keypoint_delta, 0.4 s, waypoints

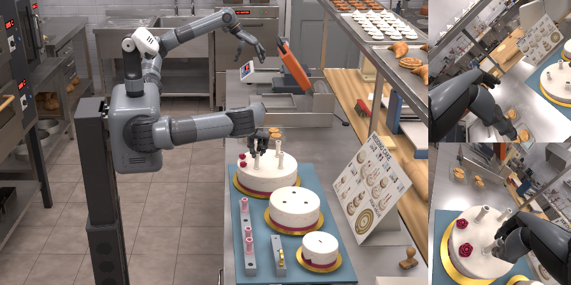R 162 954 1804, 2 100 0, 72 -1 70, 16, tips 17 30 124, 25 63 125, 6 62 124, -14 43 56. L 148 658 2156, 0 100 0, -99 0 15, 96, tips 17 13 122, 29 -106 123, 6 -107 125, -18 -107 121. Base. Camera 1138, -1 45 89, 100 2 0

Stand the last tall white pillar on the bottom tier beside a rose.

R500501500497500497503500503t499492500i502518499m500506499r501499507 L500500500 B500500500
